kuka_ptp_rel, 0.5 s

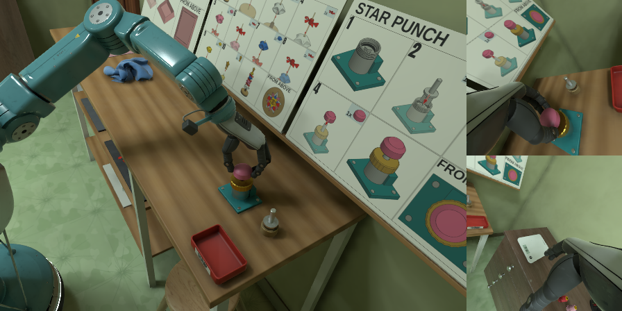R joints 148 11 -65 82 -99 113 -112, 567 -27 273, 0 0 -100, 100 0 0, 96, tips 15 -12 123, 21 106 124, 4 106 125. L joints 2 127 21 91 96 -56 50, 657 466 90, 0 0 -100, -89 -45 0, 36, tips 15 -21 124, 24 -72 125, 6 -72 125. Torso joints 30. Base. Camera 900 -24 581, -37 67 -64, 84 54 8

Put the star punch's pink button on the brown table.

R: PTP_REL {A1 0.01, A2 0.03, A3 0.02, A4 0.05, A5 0.02, A6 0.02, A7 0.02}
L: PTP_REL {A1 0.64, A2 0.49, A3 0.67, A4 -1.08, A5 1.33, A6 -1.30, A7 -1.35}
L: GRIP(20.4)
L: SET_thumb({thumb_x 0.0, thumb_y -2.2, thumb_z 0.0})
L: SET_index({index_x -0.5, index_y 1.4, index_z -0.2})
L: SET_middle({middle_x 0.0, middle_y 2.5, middle_z -1.1})
